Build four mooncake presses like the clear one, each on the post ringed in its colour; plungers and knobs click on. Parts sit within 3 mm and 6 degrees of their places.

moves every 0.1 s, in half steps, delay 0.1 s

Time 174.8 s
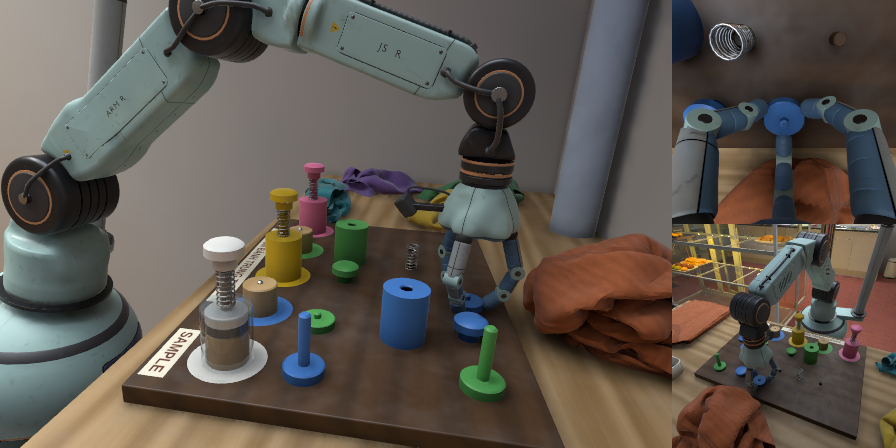C518 R545563381500600500562500578037t500474646i523513646m478513646e464483405

R457438496
R433446494500496500500
R417460491502492501500
R407472491500492503500
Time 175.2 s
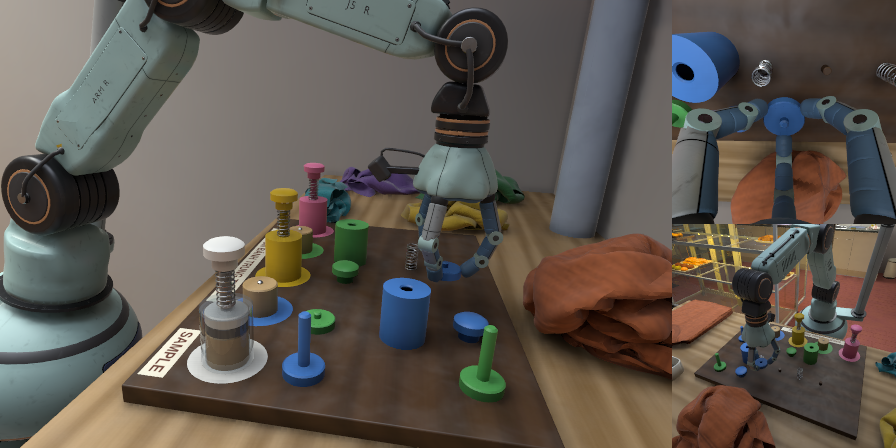C518 R534552380501600500560500580037t500474646i523513646m478513646e455475406

R402484490499492502500
R401492488500492500500
R400496490502492501500
R401498491500494503500
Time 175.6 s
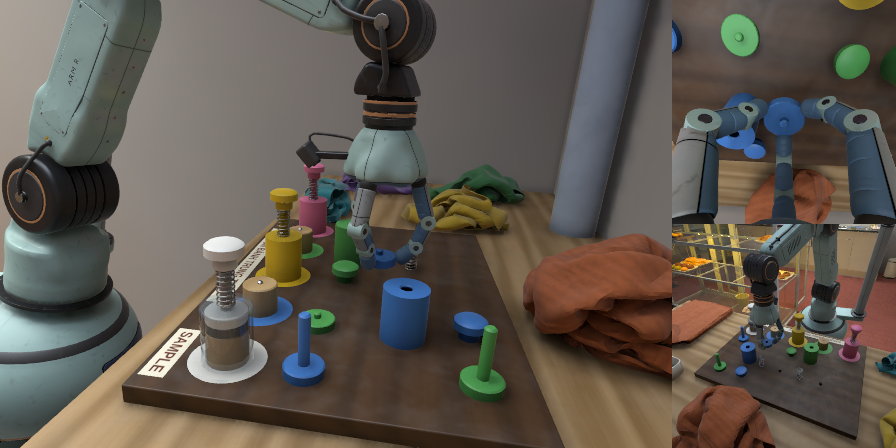C518 R512549378501600500555499583037t500474646i523513646m478513646e438463410

R402500490499494502500
R402502490499492502500
R405504489499492502500
R420506491500494503500
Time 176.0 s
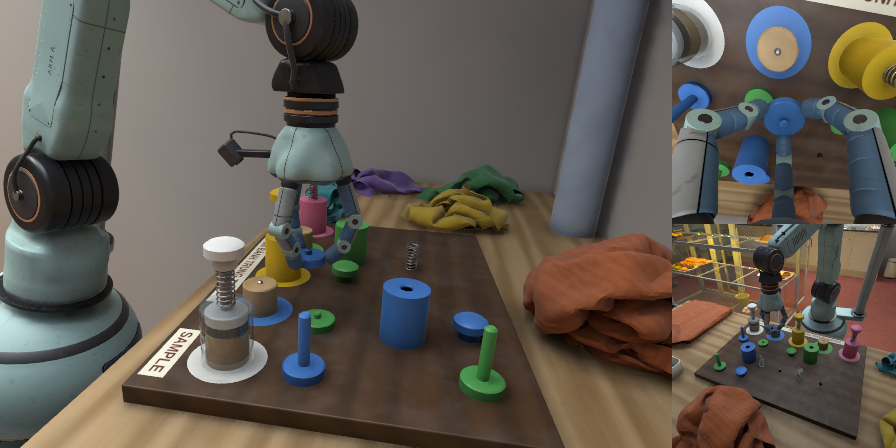C518 R491549376501600500550500586037t500474646i523513646m478513646e423456416

R438510493500496503500
R464516496
R483520499
R496514499500498500500
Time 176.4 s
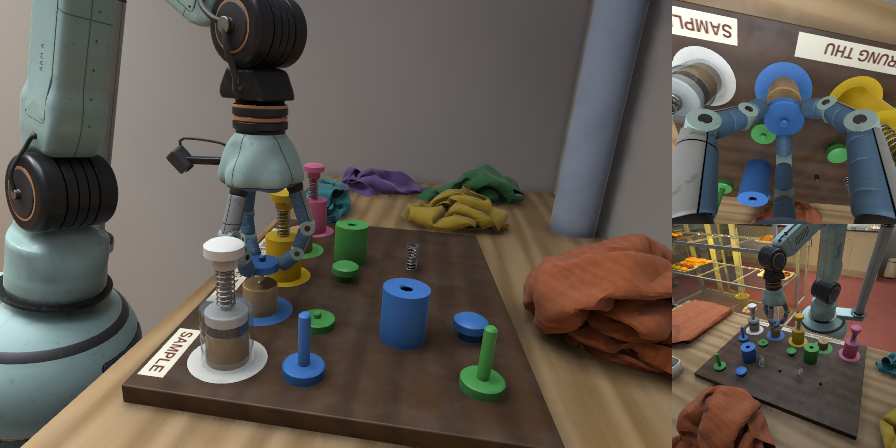C518 R479552375500600500548500588037t500474646i523513646m478513646e415454420

hold
hold
hold
R500504500i487491494m513493494
R500510500
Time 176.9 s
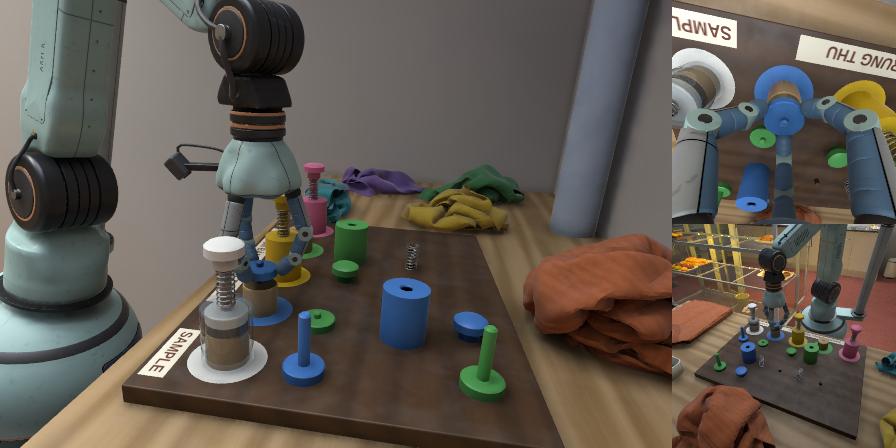C518 R479553375500600500547500588037t500474646i523513646m478513646e415454420

R500512500
R500510500
R500508500
R500506500
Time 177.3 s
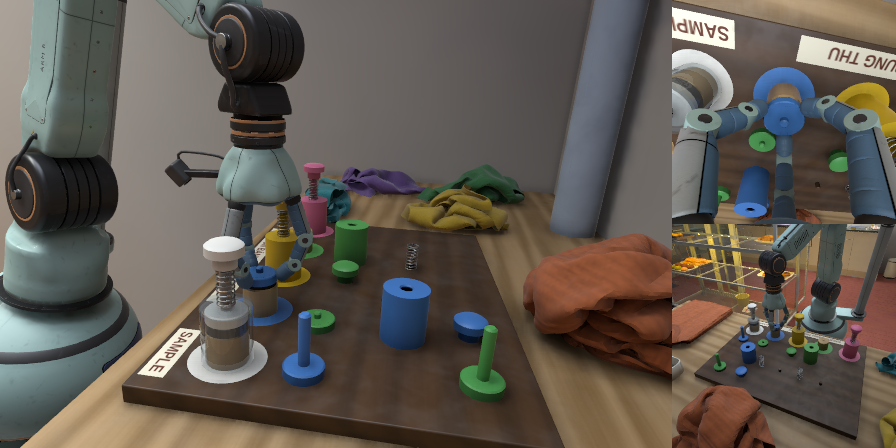C518 R479556375500600500547500588036t500474646i523513646m478513646e416455419

R500504500
hold
hold
Rt500508497i490494496m509495496
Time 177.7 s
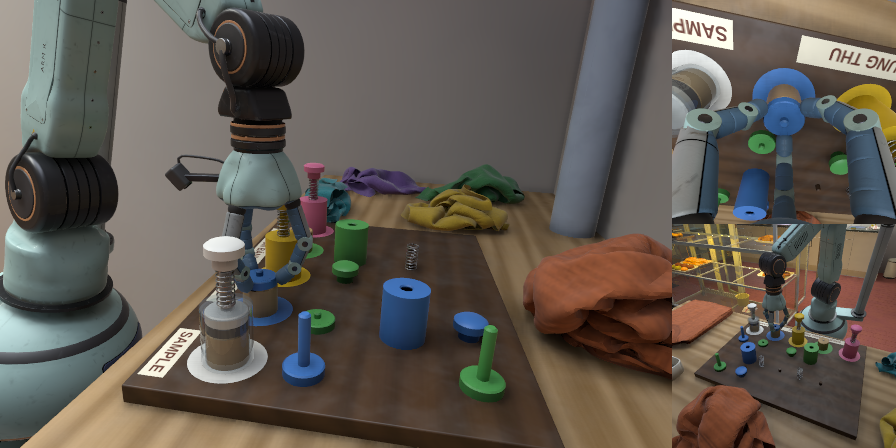C518 R479556375500600500547500588036t500474646i523513646m478513646e416455419

Rt500503499i496498499m503498499
Rt500499500i501500500m499500500
Rt500497500i503501500m497501500
Rt500495500i504502500m496502500
Rt500491500i508505500m492505500
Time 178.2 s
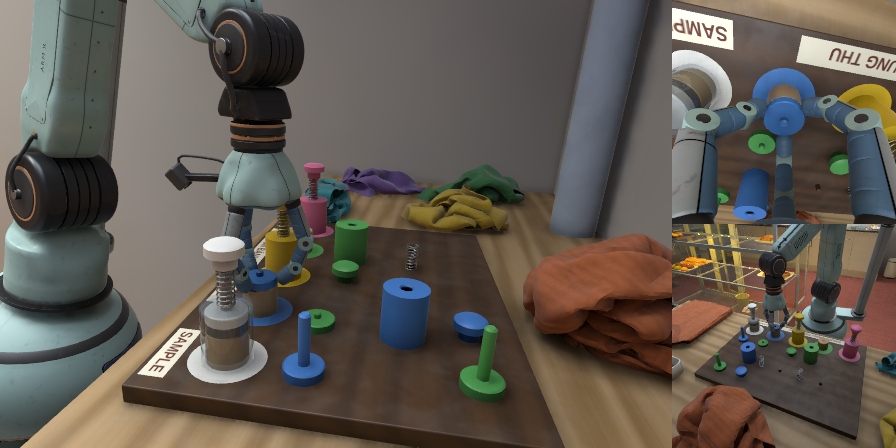C518 R479556375500600500547500588040t500472647i525514647m476514646e416455419

Ri506504500m493504500
Rt500496500
Ri501501500
hold
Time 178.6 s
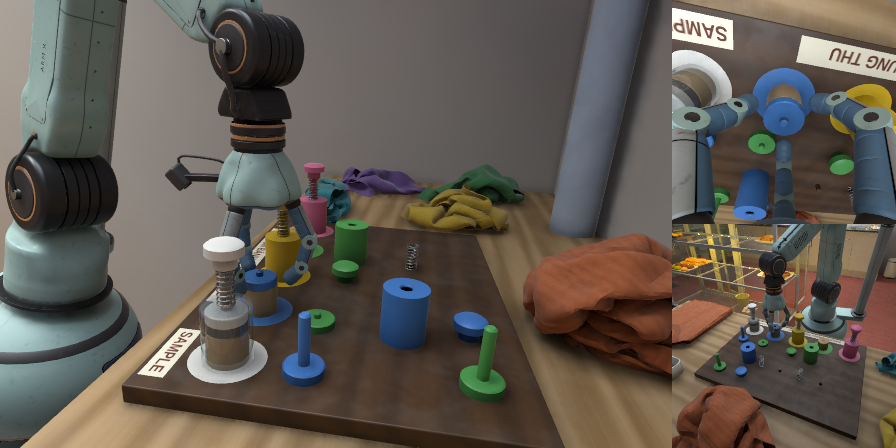C518 R479556375500600500547500588057t500464647i532518647m469518646e416455419

hold
R500498500
R500492500
R500480500
R501464498
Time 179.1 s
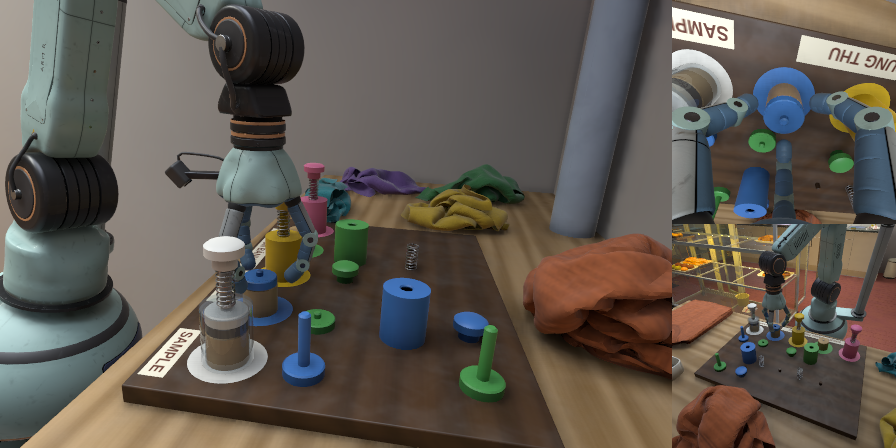C518 R479555375500600500547500588057t500463647i532518647m468518646e416455419

R504442493
R508426484500498500500t500506500i495497500m504497500
R517422470500494500500t500512500i489494500m510494500
R524430455500492500500t500512500
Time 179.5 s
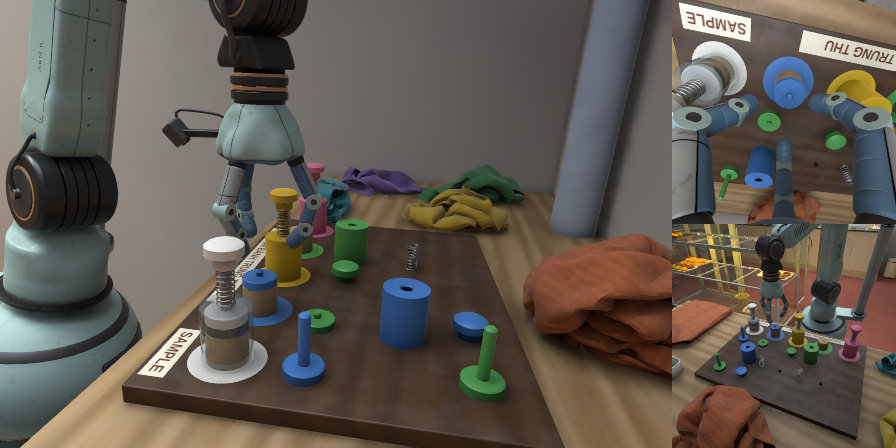C518 R480542372500600500546500589052t500467647i530517647m470517646e413454421

R532446439500490500500t500511500i489494500m510495500
R538462428500488500500t500505500i495498500m504498500
R541480422499488502500t500504500i496498500m504498500
R541498422499488502500t500501500m501499500
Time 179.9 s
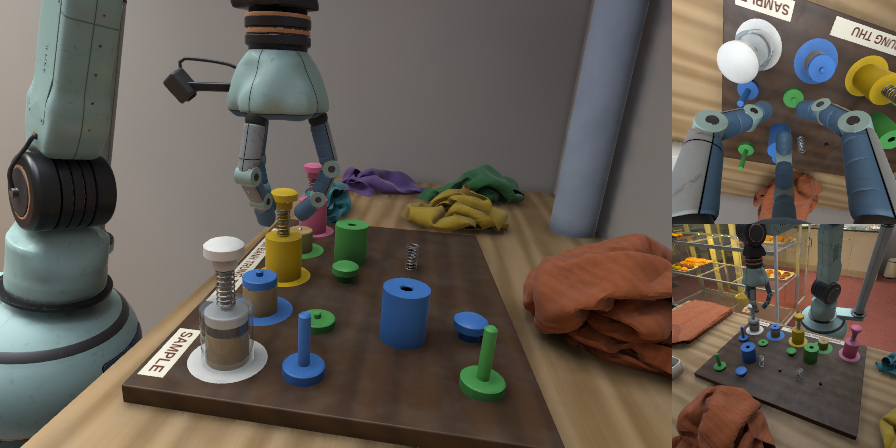C518 R487531359500600500539500592029t500479647i519511647m480512646e420456415

R536524431500488500500t500504498i494496497m505497498
R526548446500492500500t500501500i499499500m502499500
R517560467498496499500t500504499i496498499m504498499
R508562484t500506498i492496497m508496497
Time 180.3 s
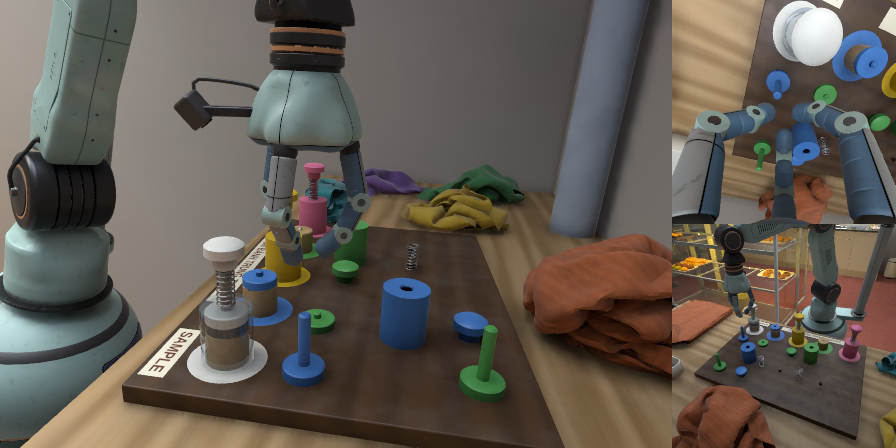C518 R494537345499600501533500594022t500481646i516509646m483510646e431461404

R503548497498498499500t500499501i501501501m500500501
R500532500
R500516500
hold
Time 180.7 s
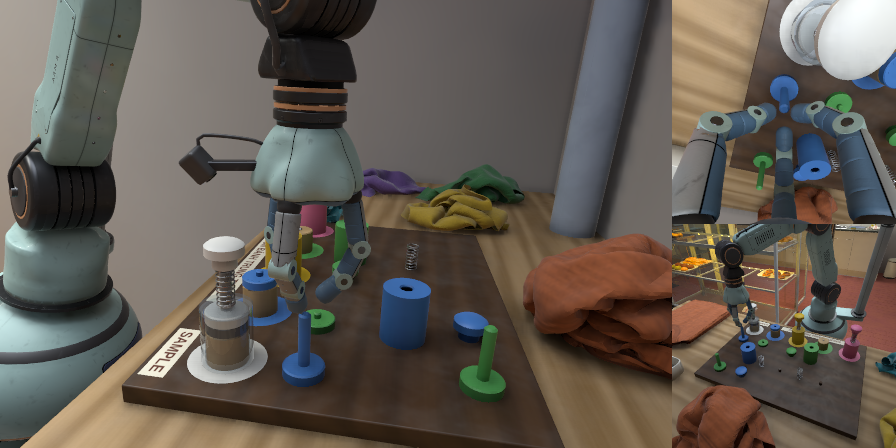C518 R495546344500600500532500595020t500482647i515509646m484509646e434463402

Rt500499500
hold
R500502500i501500500
R500506500
R502514501
R502524501
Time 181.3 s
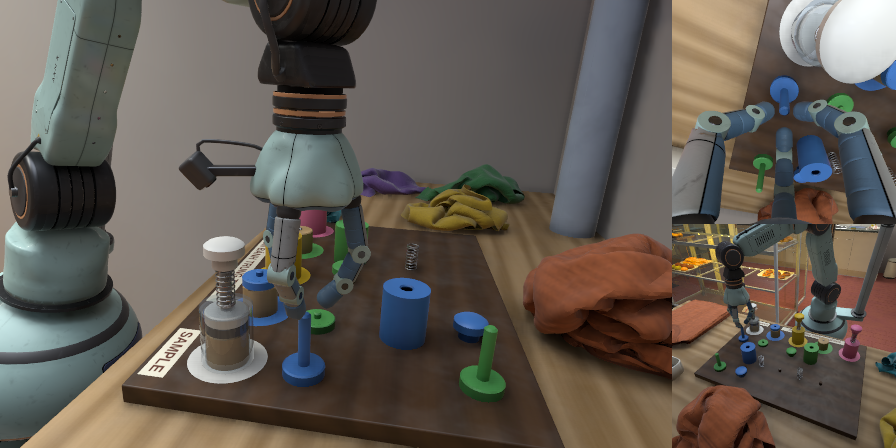C518 R495547344500600500532500595023t500481647i517510647m484510647e434463401

R500532500
R499534502
R499534502t500505500i495497500m504497500
R500528500
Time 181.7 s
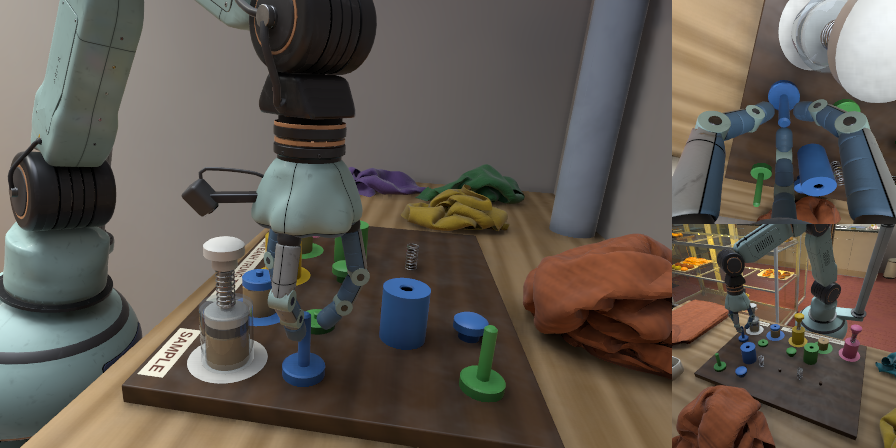C518 R495553344500600500532500595023t500481647i517510647m484510647e435463400

R500522500t500506500i495497500m505497500
Rt500506500i495497500m505497500
R500504500t500505500i495497500m505497500
Rt500501500i497498500m503499500
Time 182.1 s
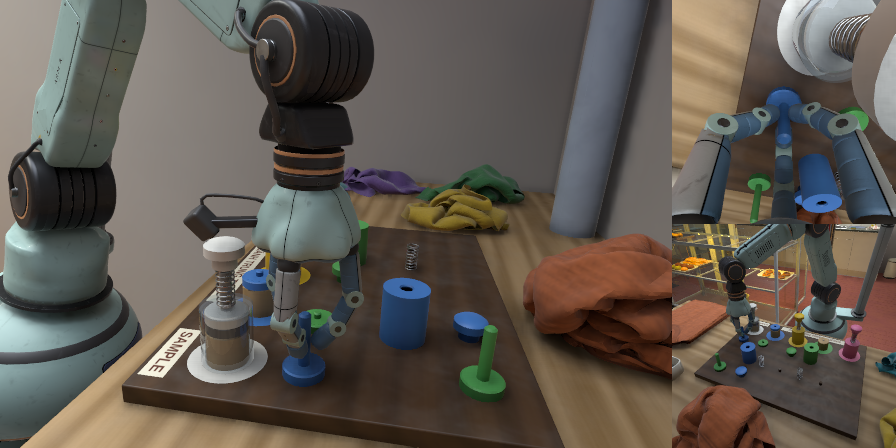C518 R495558344500600500532500595011t500487647i512507647m488507647e437464400

Rt500511494i486492491m514492491
Rt500521486i474485479m526485479
Rt500529480i466481468m534481469
R500496500t500527481
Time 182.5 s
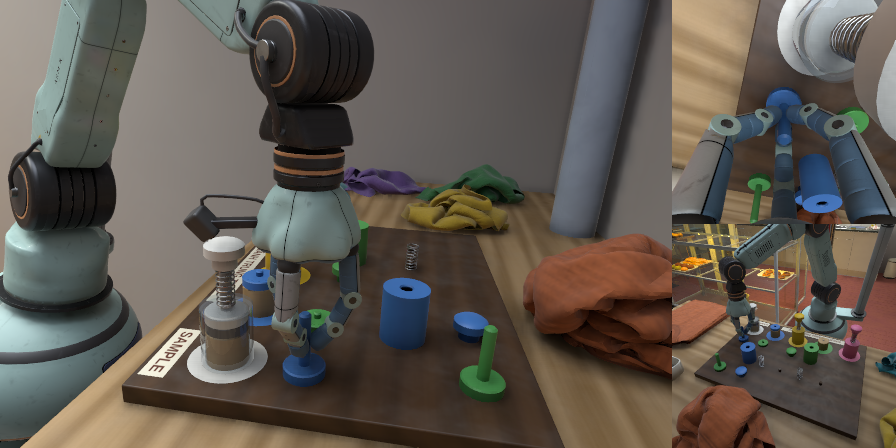C518 R495558344500600500532500595006t500489646i510505647m490505646e437464400

R499480502i467482470
R497462503
R490442518500504500500
R481428536500506500500t500523484i466483469
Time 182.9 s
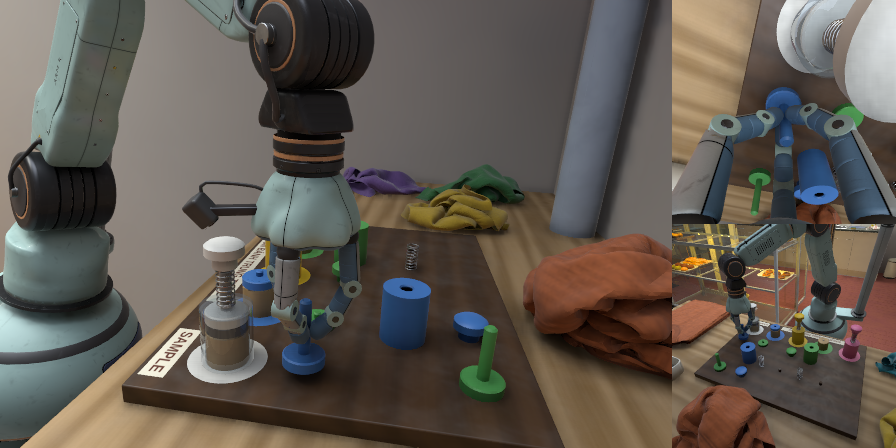C518 R495554345500600500532500595004t500492645i510504646m489503646e435463401

R469434560500510500500t500520487m535487471
R459452578500512500500t500515489i471483473m532490474
R455470587502514501500
R463484570502512501500t500493506i500499502m504506503
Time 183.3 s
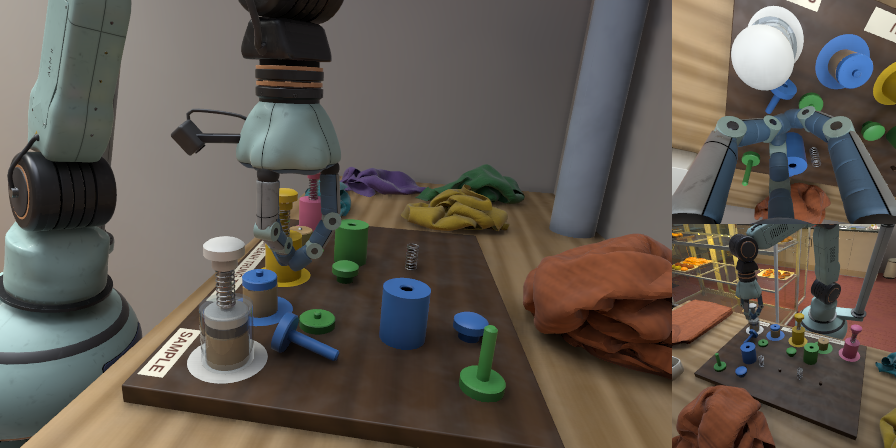C518 R488541357500600499538501592000t500500640i506504644m491497644e425457411

R481496536i499498502
Rt500494506i497497501m505505502
R501502498t500497503i495497498m507504499
Rt500498501i491496495m511501496
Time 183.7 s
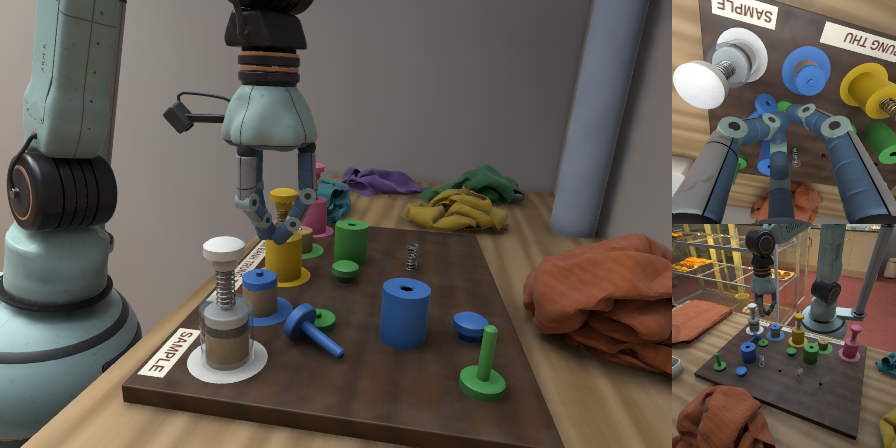C518 R483539366500600500543500590000t500497644i510505649m489500648e418455418

Rt500499501m511500496
R506490499m511500496
R511478499t500498501i492496496m509499496
R534478497500502500500t500493502i497499498m504502498
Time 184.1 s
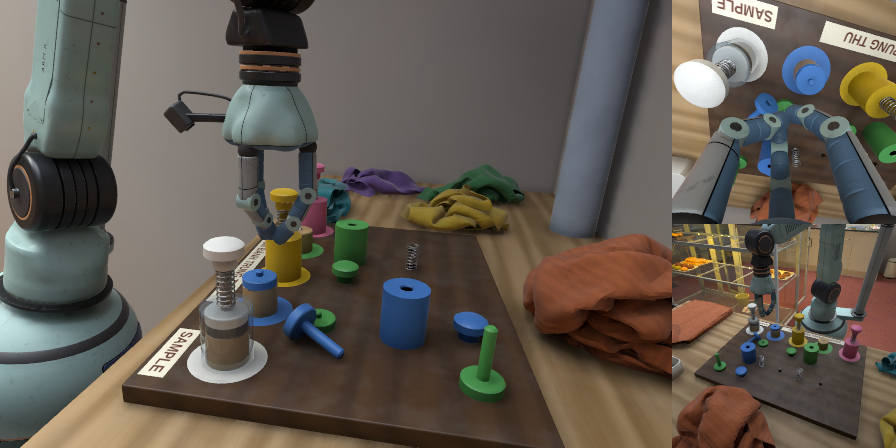C518 R484538366500600500543500590000t500498644i509505648m489500648e418455417

R563488495t500478503i510507499m490510499
R586498493500502500500t500469503i522514499m478517500
R597506492500504500500t500470501i524515499m478518499
R600514492i518510499
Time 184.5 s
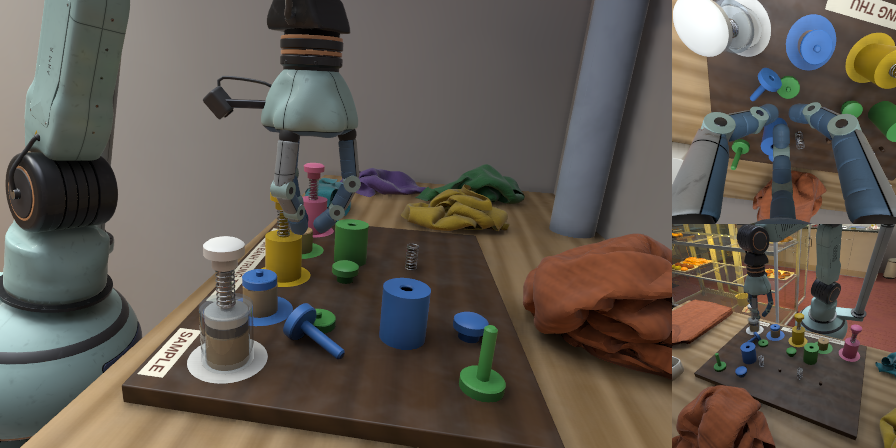C518 R496535365500600500544500590024t500479647i516510647m482508647e426458412

R600520492500504497500m493506499
R584532492500504497500i503501500m498502500
R562542494
R535542498
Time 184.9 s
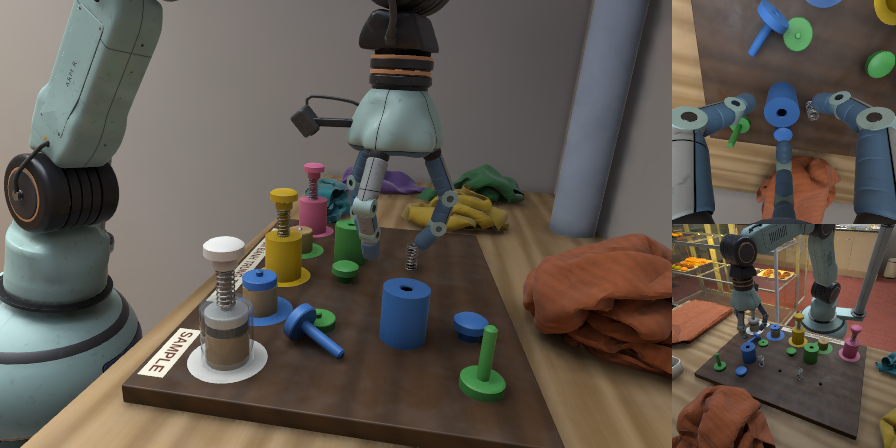C518 R517540363499600500547500588061t500462646i533519647m467519647e442466404

R514534499
R503520500
R500508500500502500500
hold
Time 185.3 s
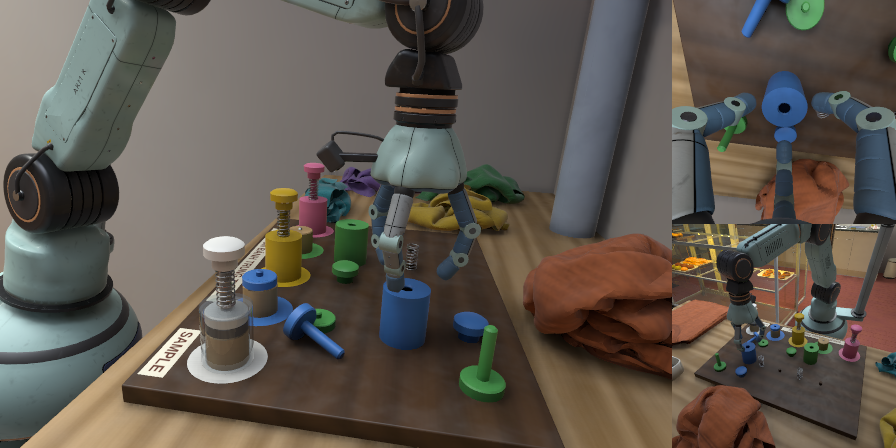C518 R522547362500600500547500588061t500461646i533519647m467519647e446469402

R500500500500500500500
hold
R499506502
R499514502
R500522500
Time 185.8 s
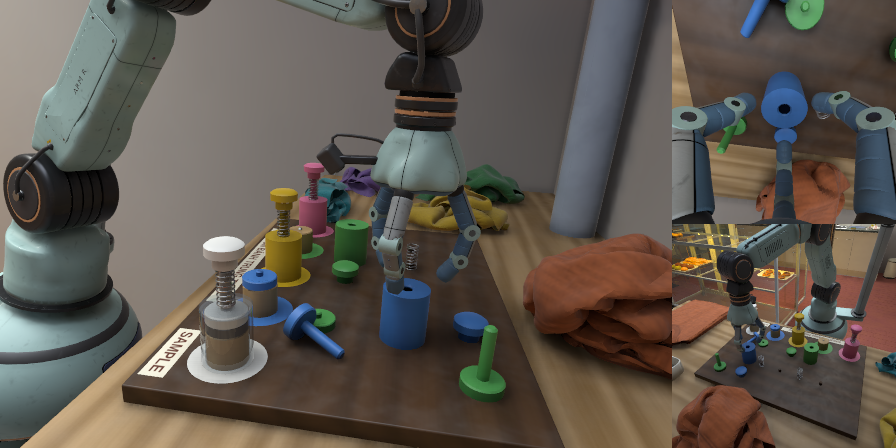C518 R521548362500600500548500588061t500461646i533519647m467519647e447469402

R500528500t500502500i498499500m502498500
R500526500t500504500i495497500m504497500
R500518500t500504500m505497500
R500508500t500504500i495497500m505497500
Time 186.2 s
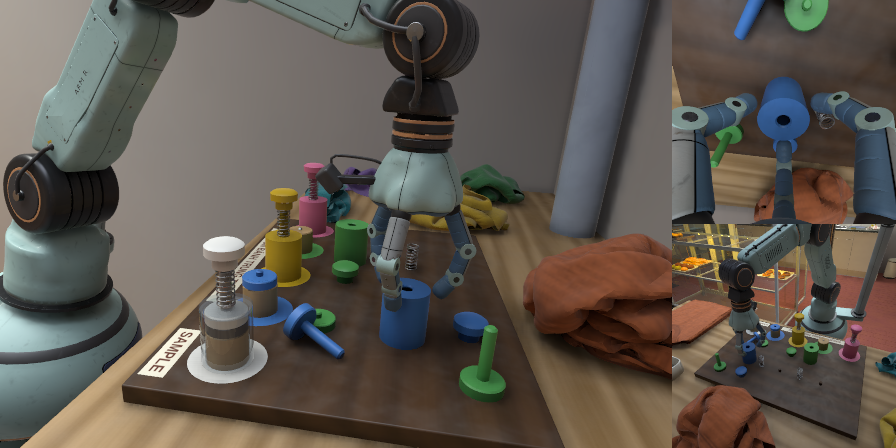C518 R521553362500600500548500588057t500463646i532518647m468518647e447470402

Rt500504500i495497500m505497500
Rt500504500i495497500m505497500
Rt500501500i497498499m503499499
R498502499t500505499i492495497m508496497
Rt500509497i487493495m513493495
R500500500t500511496i485492494m515492494
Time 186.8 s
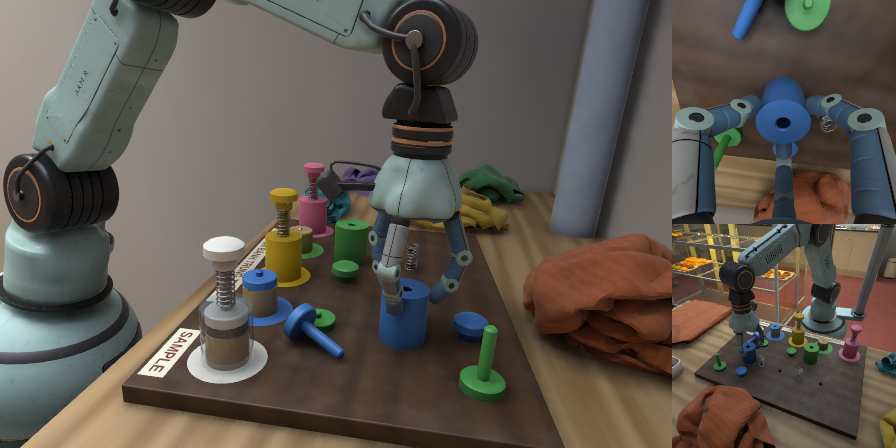C518 R521554362500600500548500588048t500467647i527515647m473516647e448470402

hold
R500496500
R500482500m514492495
R499464504
R493448515
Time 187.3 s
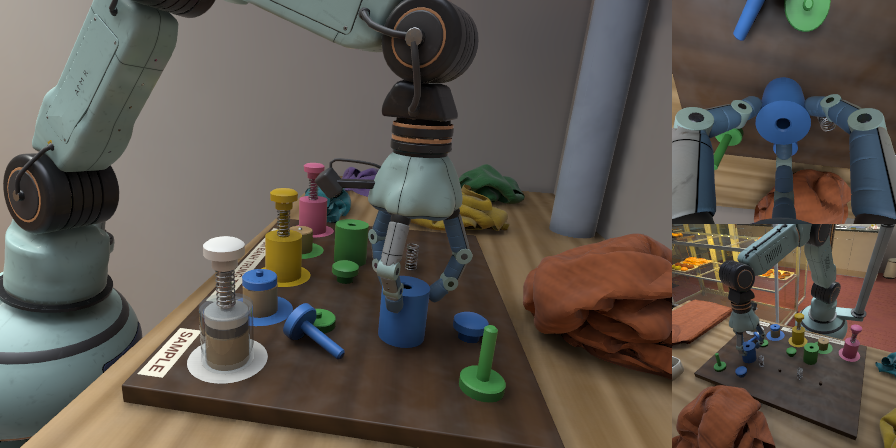C518 R521552362500600500548500588046t500468646i526515646m474515646e447470402

R487444531
R477456553
R471480570
R470508571
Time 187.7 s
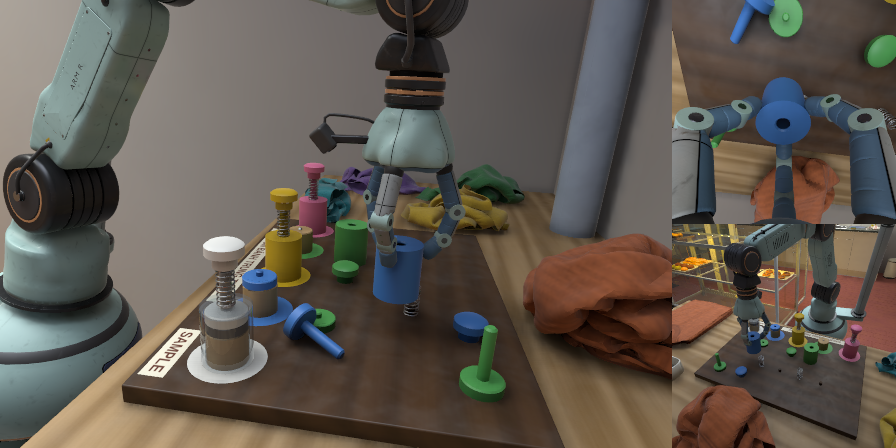C518 R518542369500600500548500588046t500468646i526515646m474515646e442465407

R475530559
R484546539
R492552519
R496544507
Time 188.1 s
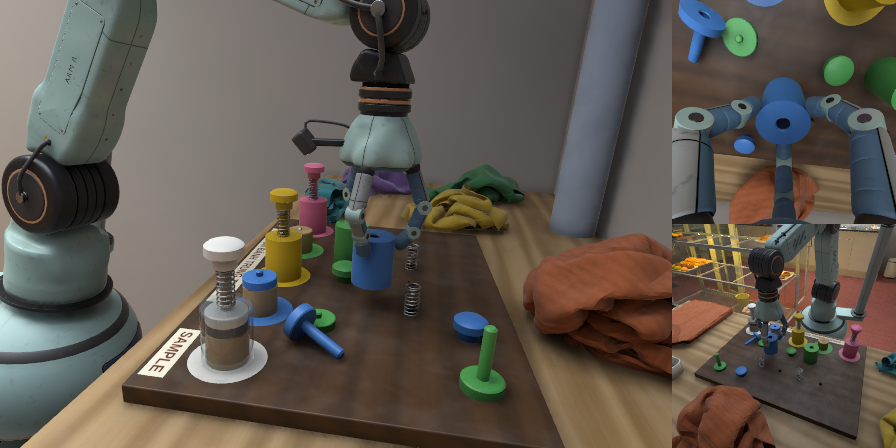C518 R513547382500600499548500588046t500468646i526515646m474515646e436462412

R497528503
R500512500m513491495
R500504500
hold
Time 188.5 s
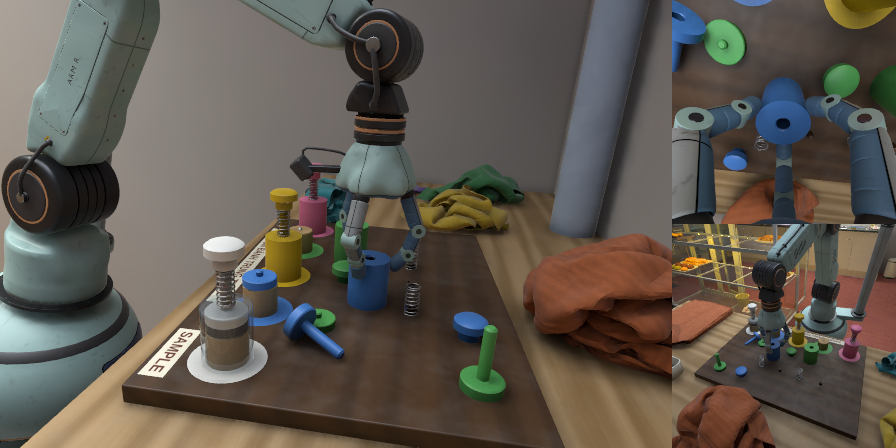C518 R513554383500600500548500588046t500468646i526515646m473515646e437462412

hold
Rt500507498i491495497m509495497
Rt500502500i498499500m502499500
Rt500498500i501501500m499501500
Rt500496500i503502500m497502500
Rt500495500i506503500m494503500
Rt500495500i506503500m495503500
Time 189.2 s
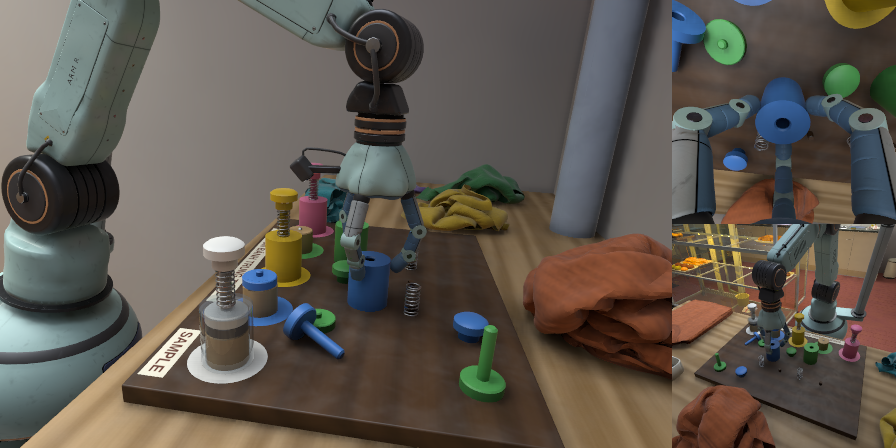C518 R513554383500600500548500588051t500465646i528516647m471516647e437462412

Rt500498500i504502500
hold
hold
R500496500
R500490500
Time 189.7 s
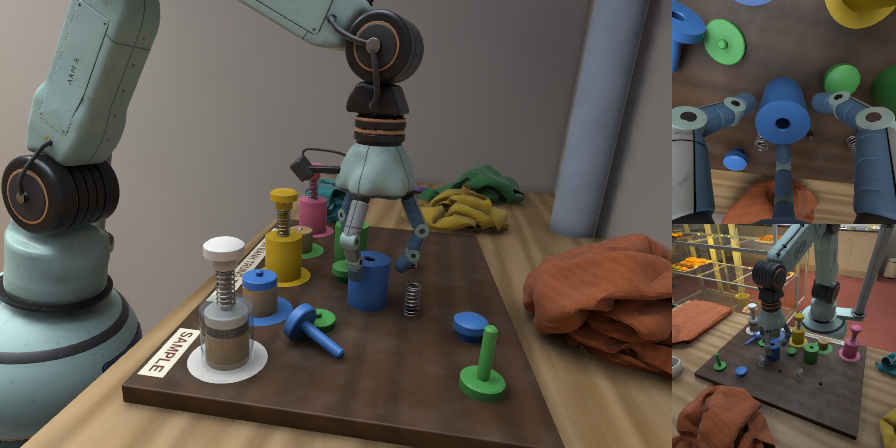C518 R513554383500600500548500588061t500461646i533519647m466519647e437462412

R500480500
R500470500
R500464500
R500466497500504500500t500504500i495497500m505498500
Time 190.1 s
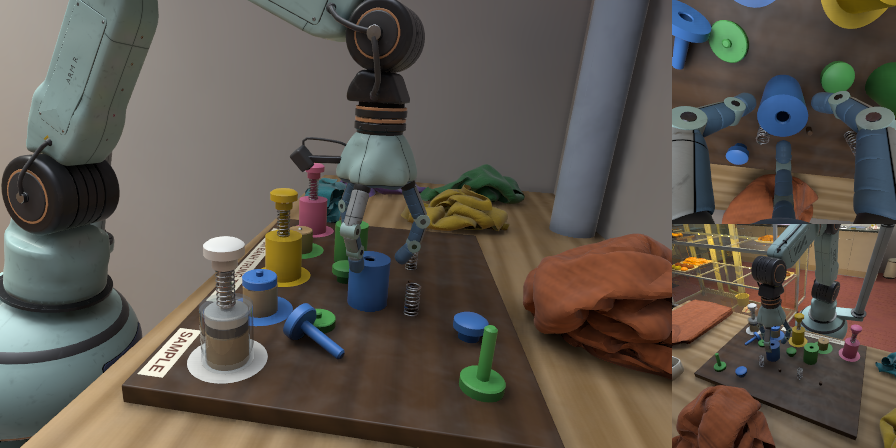C518 R513550383500600500548500588061t500461646i533519647m466519647e436462412

R498476490500516500500
R496488483500528500500t500504500i496498500
R494492479500532500500i496498499m504498499
R494492479502532501500i499500500m501499500
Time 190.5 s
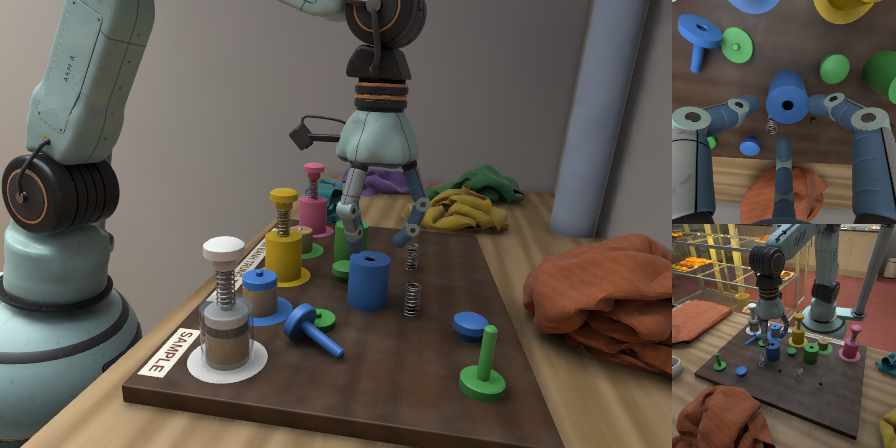C518 R512545381500600500557500582052t500465646i529517647m471517647e434461412

R495492481502532501500t500501500
R495494481500534500500t500507500i493496500m507496500
R494496479500534503500t500511500i491495500m509495500
R494500479502536504500t500501500i498498499m503499499
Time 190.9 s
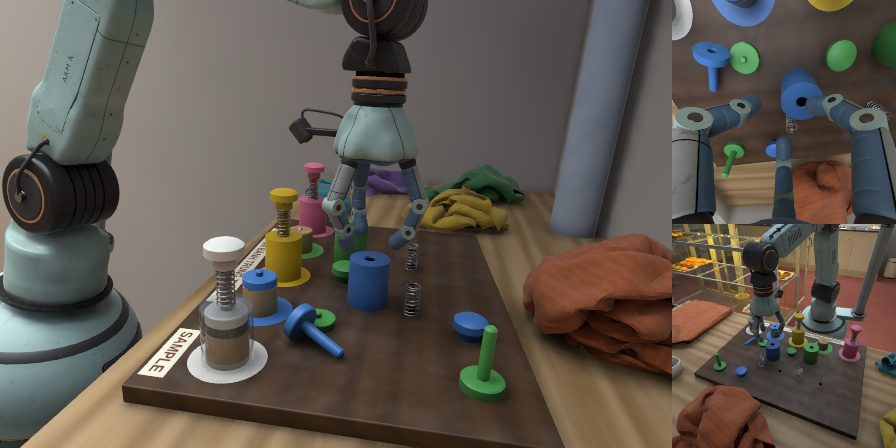C518 R511543377500600500576500565047t500468646i527516647m473516647e434461411

R495502478502536507500t500505499i493496498m507496498
R495500478502536507500t500502500i500499500m501500500
R493502476502536507500t500505499i495497499m505497499
R493502476501536506500t500507498i491495497m509495497
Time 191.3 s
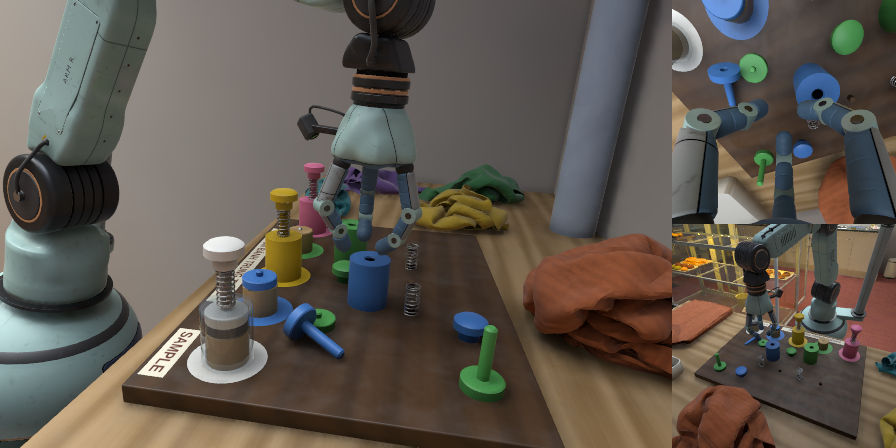C518 R510543372496600502590503543031t500475646i520511646m480512646e437463409

R495502478501536506500t500499500i500501500m499500500
R495504478502536507500t500502500i497499499m503498499
R495506478504536511500t500497502i503502502m497502502
R494508479504534514500t500503499i497498499m503498499
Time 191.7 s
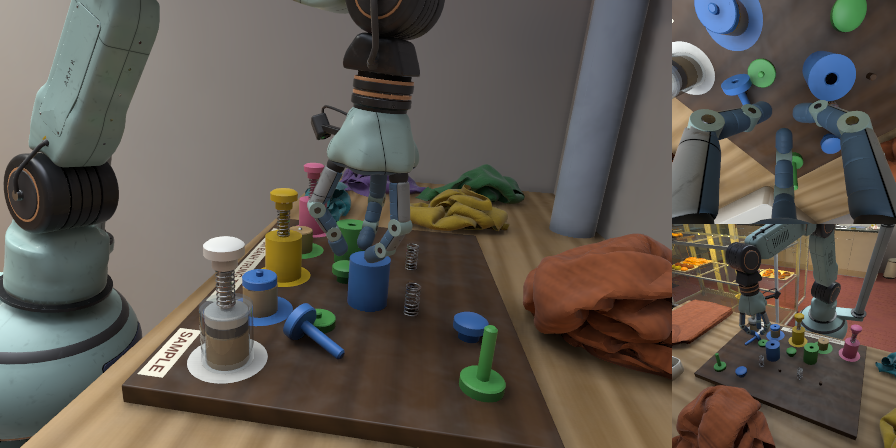C518 R508543367493600505598507516024t500478645i516510645m483510645e439464406

R497512479503532515500t500507498i492495497m508495497
R497512479501532514500t500500501i503501501m497502501
R494512479503534515500
R494510479503534515500i507504503m493504503
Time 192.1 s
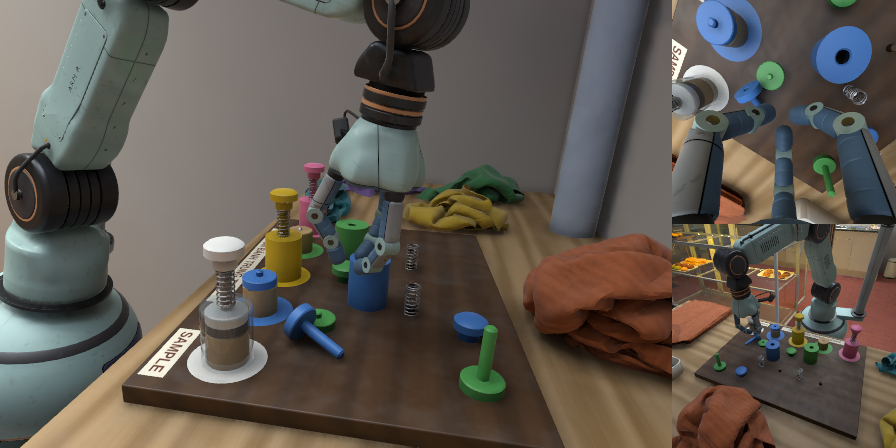C518 R507546363484598510598517492015t500482645i512507644m488507644e445469401

R495510478503532515500
R497512479502530517500
R495516481502528520500
R497518482503524521500
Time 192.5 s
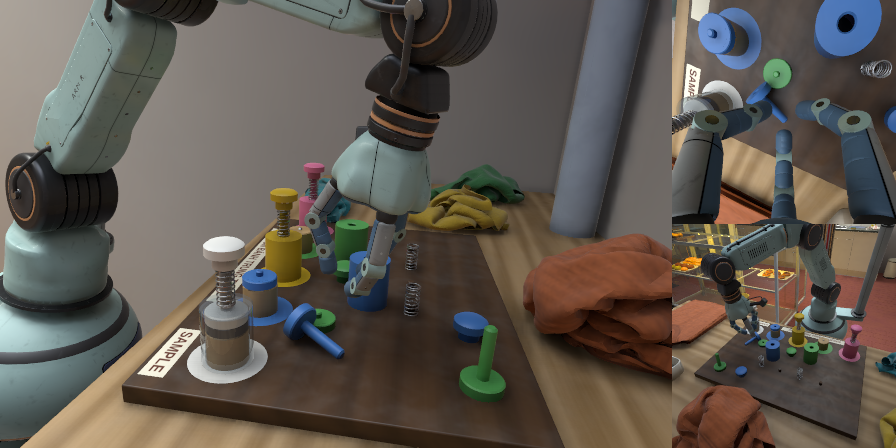C518 R505548358476595518590529468028t500478647i519511646m481511647e450474395

R497518482503522521500
R497518482502520520500
R496518483502520520500
R496518483506518521500
